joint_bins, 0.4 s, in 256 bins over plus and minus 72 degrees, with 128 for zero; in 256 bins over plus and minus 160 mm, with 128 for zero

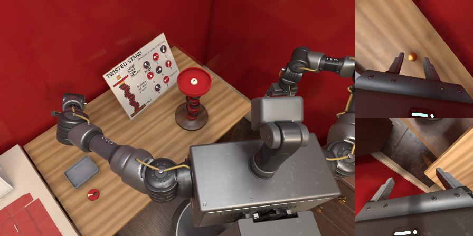R joints 100 44 -114 104 -72 3 150, 505 -329 187, 0 0 -100, 0 100 0, 110. L joints 82 54 -123 52 -49 -4 -13, 539 716 78, 13 39 -91, 95 -32 0, 50. Torso joints 742. Base. Camera -145 237 1210, 51 -5 -86, -11 -99 -1

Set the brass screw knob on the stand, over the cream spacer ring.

128 128 128 128 128 128 128 255 120 124 129 121 133 131 128 116 128 128 128 128
